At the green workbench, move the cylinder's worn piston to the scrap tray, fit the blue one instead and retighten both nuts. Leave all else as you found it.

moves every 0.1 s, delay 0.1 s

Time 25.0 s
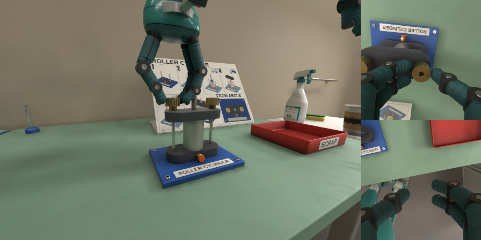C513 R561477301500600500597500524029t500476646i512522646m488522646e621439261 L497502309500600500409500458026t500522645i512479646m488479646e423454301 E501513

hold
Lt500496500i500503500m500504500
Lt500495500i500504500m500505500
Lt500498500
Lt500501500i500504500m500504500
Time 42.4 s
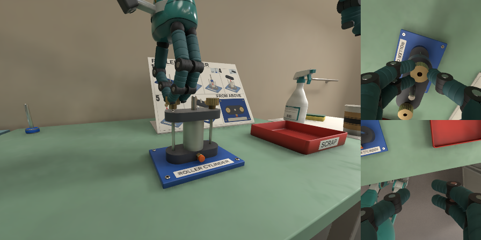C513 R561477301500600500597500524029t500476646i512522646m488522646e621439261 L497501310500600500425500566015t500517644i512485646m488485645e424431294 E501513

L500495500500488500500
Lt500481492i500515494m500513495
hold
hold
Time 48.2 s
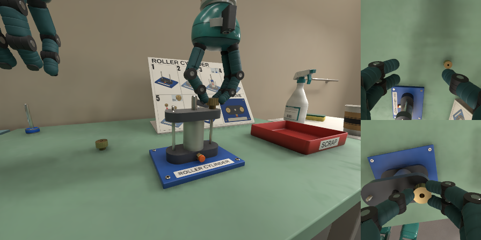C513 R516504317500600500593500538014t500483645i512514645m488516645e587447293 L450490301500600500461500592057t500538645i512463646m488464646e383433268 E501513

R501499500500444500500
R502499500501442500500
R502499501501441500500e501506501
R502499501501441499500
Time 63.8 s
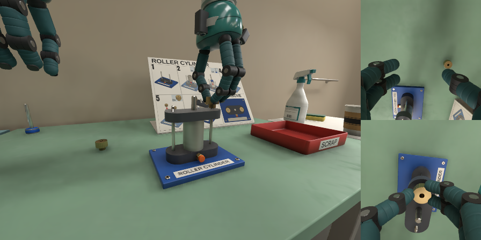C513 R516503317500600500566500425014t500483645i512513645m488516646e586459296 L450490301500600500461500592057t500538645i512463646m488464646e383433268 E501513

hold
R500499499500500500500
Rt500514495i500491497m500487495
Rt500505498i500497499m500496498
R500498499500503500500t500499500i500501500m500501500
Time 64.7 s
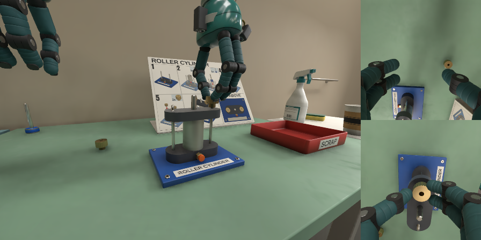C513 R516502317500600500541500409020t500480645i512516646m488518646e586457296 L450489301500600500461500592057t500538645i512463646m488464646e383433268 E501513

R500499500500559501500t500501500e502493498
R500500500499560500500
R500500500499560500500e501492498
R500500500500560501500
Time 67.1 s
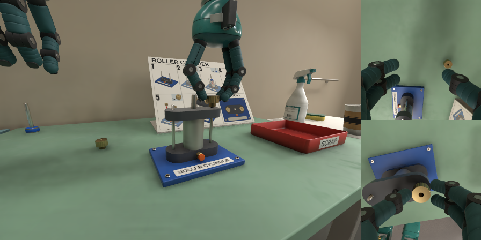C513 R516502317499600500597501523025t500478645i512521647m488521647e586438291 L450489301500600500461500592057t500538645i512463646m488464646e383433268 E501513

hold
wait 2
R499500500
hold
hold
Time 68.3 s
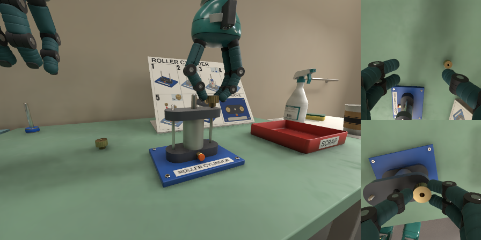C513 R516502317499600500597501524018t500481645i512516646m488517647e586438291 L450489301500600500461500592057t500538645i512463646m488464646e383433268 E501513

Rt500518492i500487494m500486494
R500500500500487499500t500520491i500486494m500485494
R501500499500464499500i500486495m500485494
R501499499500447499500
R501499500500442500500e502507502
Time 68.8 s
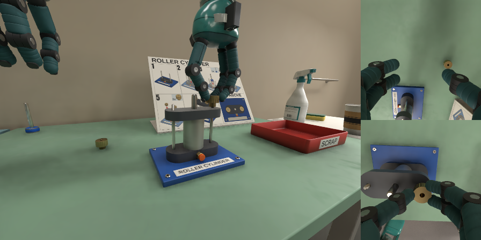C513 R516502317500600500576500565014t500483644i512514645m488516646e586441292 L450489301500600500461500592057t500538645i512463646m488464646e383433268 E501513

R501499500501442500500i500487495
R501499500501442500500
R501499501500442499500
R501499501500442499500e500506502
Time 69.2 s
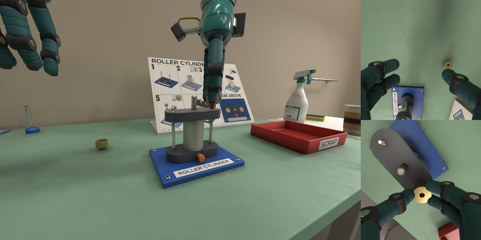C513 R516503317500600500511500599014t500483644i512514646m488516646e586444292 L450490301500600500461500592057t500538645i512463646m488464646e383433268 E501513

R501499501500441500500
R501499501500441500500
R500499501501442500500e501505501
R500499502501442500500
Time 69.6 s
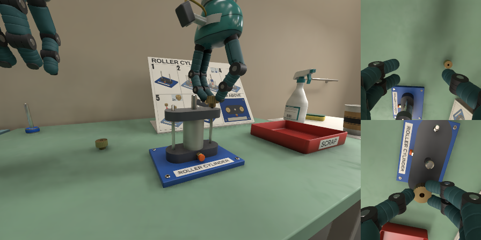C513 R516503317500600500423500564014t500483644i512514646m488516646e587448293 L450489301500600500461500592057t500538645i512463646m488464646e383433268 E501513

R500499502500441500500
R500499502500441500500
R499499501501442500500e500504501
R499499501501442500500
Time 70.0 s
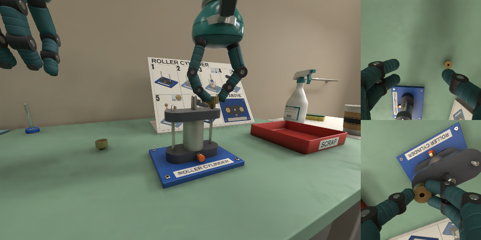C513 R516503317500600499400500493014t500483644i512514646m488516646e587451294 L450489301500600500461500592057t500538645i512463646m488464646e383433268 E501513

R499499501501442500500
R499499501500442500500
R498499500500441499500e497504502
R498499500501441499500
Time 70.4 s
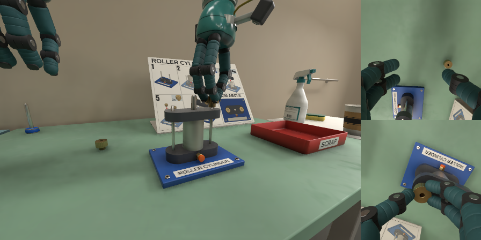C513 R516503317500600499441500420014t500483644i512514646m488516646e587454295 L450489301500600500461500592057t500538645i512463646m488464646e383433268 E501513

R498499500501441500500
R499499499500441500500e500505501
R499499499500442500500
R499499499500442500500
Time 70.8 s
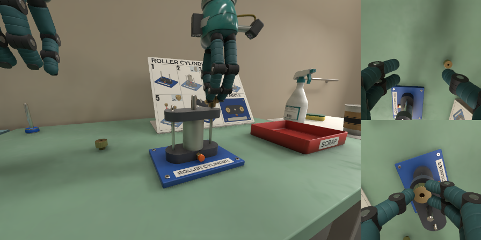C513 R516502317500600500524500403014t500483644i512514646m488516646e586456295 L450489301500600500461500592057t500538645i512463646m488464646e383433268 E501513

R499499499500454500500
R500499499500477500500
Re500496499
hold
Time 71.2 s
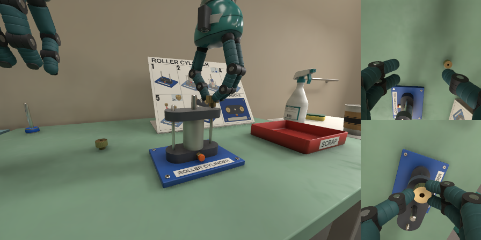C513 R516503317500600500570500428014t500483644i512514646m488516646e586458296 L450489301500600500461500592057t500538645i512463646m488464646e383433268 E501513

hold
hold
Rt500510496i500494498m500493498
R500498499500503500500t500501500i500499500m500499500
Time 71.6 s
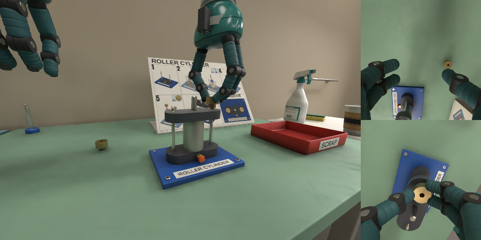C513 R516503317500600500569500428014t500483644i512514646m488516646e586458296 L450490301500600500461500592057t500538645i512463646m488464646e383433268 E501513

R500497499500517500500t500499500i500501500m500501500
R500496499500533500500t500498500i500503500m500503500
R500496499500547500500
R500498500500556500500e500493499
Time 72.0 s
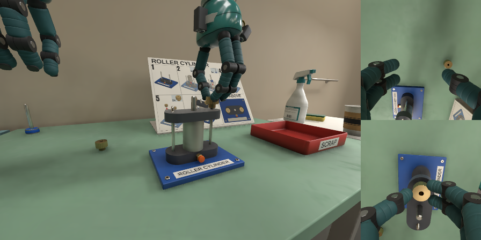C513 R516502317500600500532500405020t500480645i512517646m488518646e586457295 L450490301500600500461500592057t500538645i512463646m488464646e383433268 E501513

R500499500500559500500
R500500500500560501500i500502500e501491498
R500500500500560501500t500499500i500503500m500501500
R501500500499560500500
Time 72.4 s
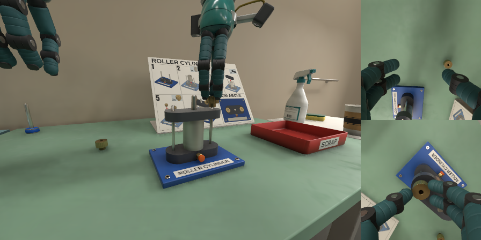C513 R516501317500600500456500410021t500480645i512518646m488519646e586453295 L450489301500600500461500592057t500538645i512463646m488464646e383433268 E501513

R500499500499560500500t500498500m500501500
R500500500500560500500m500501500e500491498
R500501500500560501500i500501500
R500500500500560501500
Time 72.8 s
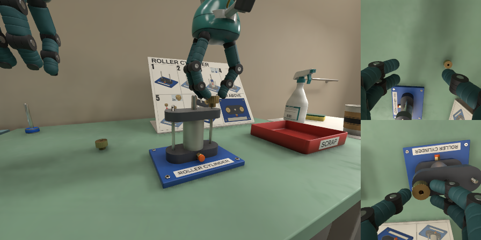C513 R516501317500600500402500478025t500478645i512520646m488520646e586451294 L450489301500600500461500592057t500538645i512463646m488464646e383433268 E501513

R501500500500560500500e500492498
R500499500500560500500
R500499500500560501500
R500500500500560501500e500490497
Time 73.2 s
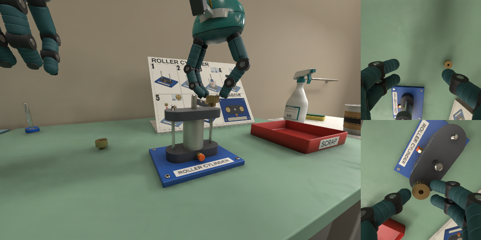C513 R516501317500600500422500563025t500478645i512521646m488521646e587447293 L450489301500600500461500592057t500538645i512463646m488464646e383433268 E501513

R500500500500560501500
R499500499499560501500
R499501499499560501500e499493499
R500500500500560500500
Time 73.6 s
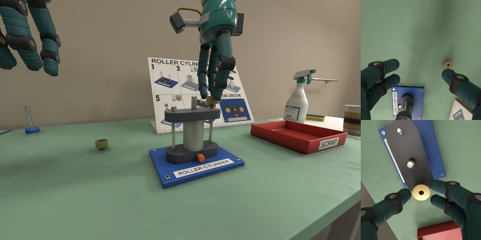C513 R516501317500600500500500600025t500478645i512521646m488521646e587444292 L450490301500600500461500592057t500538645i512463646m488464646e383433268 E501513

R500499500500560500500e498488496
R500500500500560501500
R500502501500560501500
R500504500500556500500
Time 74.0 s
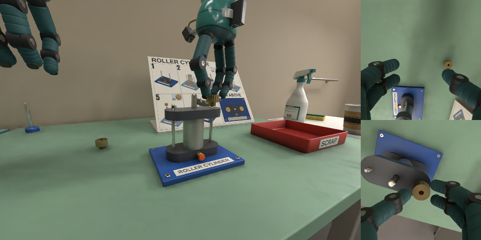C513 R516501317500600500579500562025t500478645i512521646m488521646e586439291 L450489301500600500461500592057t500538645i512463646m488464646e383433268 E501513

R500504500499535500500e498495499
R500501500500513500500e500497499
R500500500500502500500
hold
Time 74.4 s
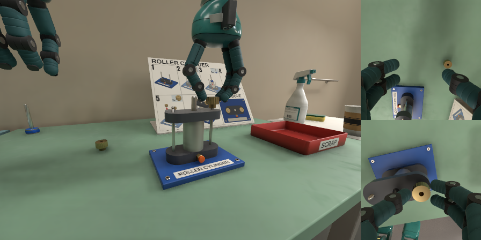C513 R516503317500600500597500524025t500478645i512521646m488521646e585438290 L450490301500600500461500592057t500538645i512463646m488464646e383433268 E501513

Rt500503500i500497500m500496500
Ri500496500
Rt500504500m500496500
Rt500504500i500496500m500496500
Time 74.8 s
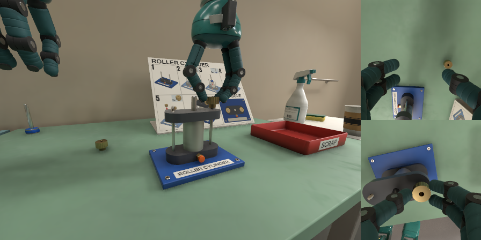C513 R516503317500600500597500524020t500480645i512518646m488518646e585438291 L450490301500600500461500592057t500538645i512463646m488464646e383433268 E501513

Rt500503499i500498499m500498499
Rt500510496i500493497m500492497
Rt500518492i500487495m500487494
Rt500519491i500487495m500486494
R501500501500496500500t500519491i500486495m500486494
R501500501500476500500m500486495
R501500501500454500500t500519492e501504501
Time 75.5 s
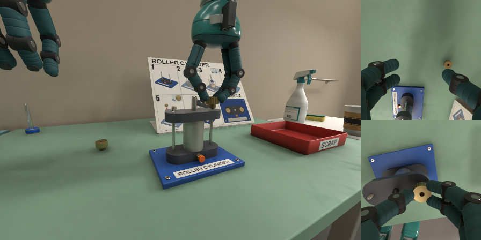C513 R516503317500600500595500531015t500483644i512515645m488514645e586439291 L450490301500600500461500592057t500538645i512463646m488464646e383433268 E501513

R500500501501443500500
R500500501501441500500
R500500501500441500500
R500500501500441500500
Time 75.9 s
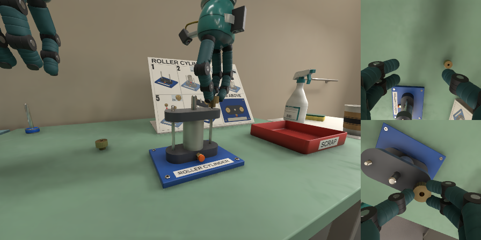C513 R516503317500600500552500586014t500483644i512515645m488514645e586441292 L450489301500600500461500592057t500538645i512463646m488464646e383433268 E501513

R500500501500441500500e501507502
R500500501501441500500
R499500501501441500500
R499500501500442499500e498507503
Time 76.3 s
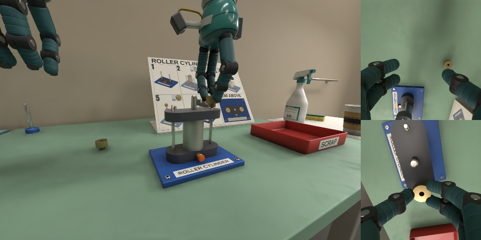C513 R516502317500600500468500595014t500483644i512515645m488514645e587445293 L450489301500600500461500592057t500538645i512463646m488464646e383433268 E501513

R499500501500442499500
R499500501500441500500
R499500500500441500500e500508502
R499500500500442500500
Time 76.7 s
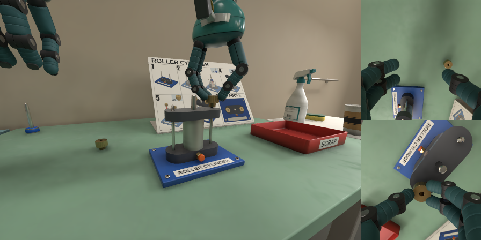C513 R516502317500600500403500526014t500483644i512515645m488514645e587450294 L450489301500600500461500592057t500538645i512463646m488464646e383433268 E501513

R499500500500441500500
R499500500501441500500e500504501
R500500500501442500500
R500500500500442499500
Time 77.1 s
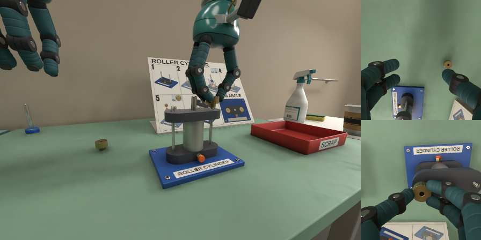C513 R516503317500600500413500451014t500483644i512515645m488514646e587452294 L450490301500600500461500592057t500538645i512463646m488464646e383433268 E501513

R500500500500441499500
R500500499500441500500e500505501
R500500499501442500500
R500500499501442499500
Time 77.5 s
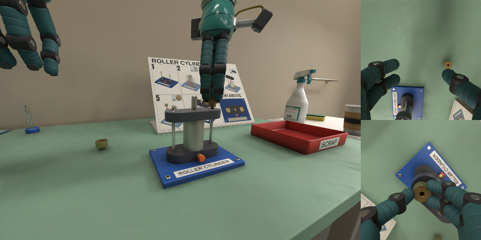C513 R516502317500600500481500402014t500483644i512515645m488514646e587455295 L450490301500600500461500592057t500538645i512463646m488464646e383433268 E501513

R500500500500441499500
R500500500500445500500e499504501
R501498500500466500500
R501496500
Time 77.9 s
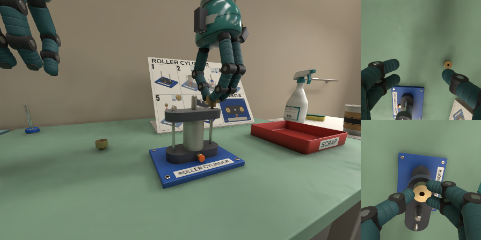C513 R516502317500600500561500421014t500483644i512515646m488514646e586457296 L450489301500600500461500592057t500538645i512463646m488464646e383433268 E501513

R500496500500498500500
Rt500516493i500488496m500489496
Rt500513495i500491497m500492497
hold
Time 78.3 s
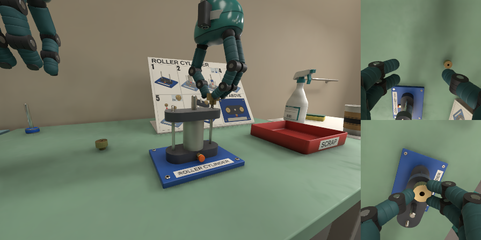C513 R516501317500600500570500428014t500483644i512516646m488514646e586457296 L450489301500600500461500592057t500538645i512463646m488464646e383433268 E501513

R500498500i500490496
R501491500500501500500
R504484501500502500500
R517490506500506500500
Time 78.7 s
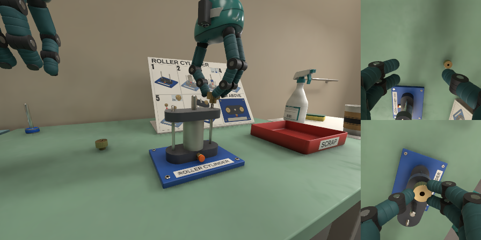C513 R516500317500600500569500428015t500483645i512516646m488515646e586456295 L450489301500600500461500592057t500538645i512463646m488464646e383433268 E501513

R532503511500509500500
R539517513500510500500
R538527513500511500500t500515494i500488496m500489496e530510486
R533535511500511500500t500517493i500487495m500488495
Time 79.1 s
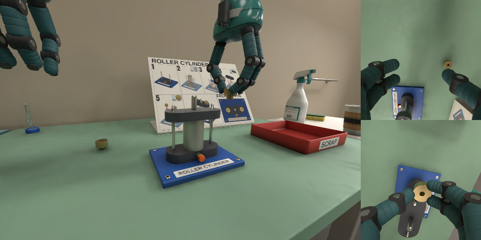C513 R527500321500600500561500420015t500483645i512516646m488515646e594457292 L450489301500600500461500592057t500538645i512463646m488464646e383433268 E501513

R528540509501511500500t500518492i500486494m500487495
R521543507500511500500t500517492
R514542505500510500500t500518492i500485494m500486495
R506535503500508500500
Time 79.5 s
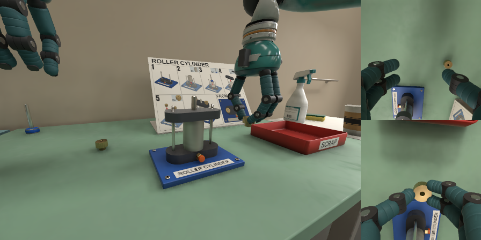C513 R540519325500600500545500411014t500484644i512516646m488515646e605467287 L450490301500600500461500592057t500538645i512463646m488464646e382433268 E501513

R502525501501505500500
R500515500
R500508499500501499500t500512495i500489496m500491496
R499503500i500490496
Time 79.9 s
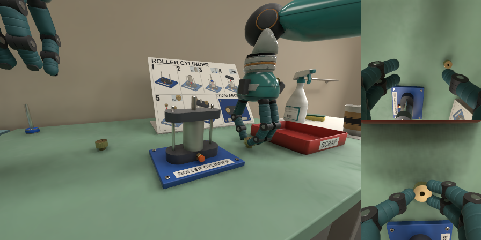C513 R542529326500600500539500408014t500484644i512516646m488514646e605471286 L450490301500600500461500592057t500538645i512463646m488464646e383433268 E501513

R499501500500500500500
R500501500m500491497
Rt500514494i500488496m500489496
Rt500512495i500490497m500491497 L502500500
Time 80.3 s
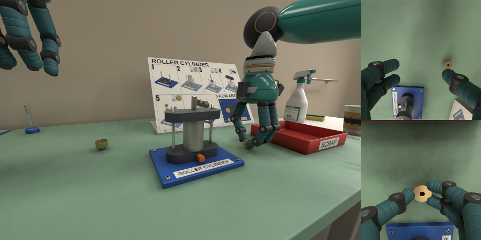C513 R541530326500600500539500408015t500483644i512516646m488515646e605471286 L450490301500600500461500592057t500538645i512463646m488464646e383433268 E501513

Rt500504499i500497499m500497499 L511500503
R500500500t500499500i500501500m500501500 L523501506
Rt500498500i500502500m500502500 L537502509e529491525
Rt500497500i500503500m500503500 L547502511e540489530
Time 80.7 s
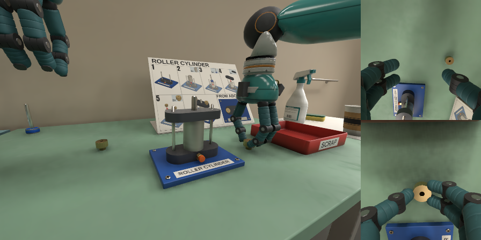C513 R542529326500600500539500408018t500481645i512517646m488516646e605471287 L457490302500600500461500592057t500538645i512463646m488464646e390431275 E501513

Rt500497500i500503500m500503500 L552502512e545491531
R500498500i500503500m500503500 L553503512
R500489500m500504500 L553504512
R500478500t500499500i500502500 L552505512
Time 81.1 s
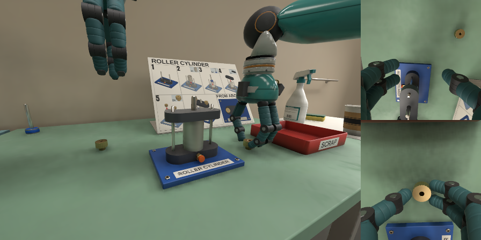C513 R541529325500600500539500408023t500479645i512520646m488519646e605470286 L477491307499600499461500592057t500538645i512463646m488464646e405429285 E501513

R502466500500502500500t500499500 L551505512
R505458499500505500500t500499500e501477498 L549505511
R512452499500506500500i500501501e505474494 L540506509
R518450499500505500500m500501501e509476490 L528507506
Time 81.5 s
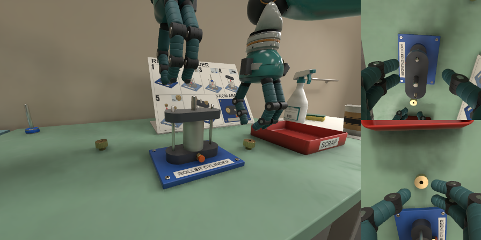C513 R542516325500600500536500407027t500477645i512522646m488522646e605464286 L499493312499600499461501592057t500538645i512463646m488464646e427430294 E501513

R525452499500505500500t500499500e511477487 L514505503
R530458499499506500500 L504502501
R528468499499506500500
R523480500500505500500 L500500500
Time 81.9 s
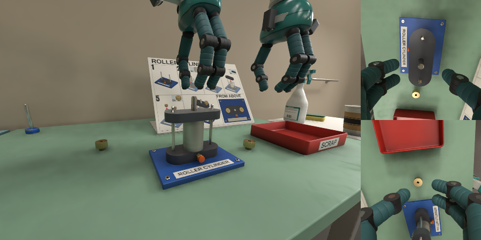C513 R553496325500600500528500404029t500477645i512523647m488523647e610454280 L507495313500600500461500592057t500538645i512463646m488464646e434431295 E501513

R513490500
R505497500
hold
hold
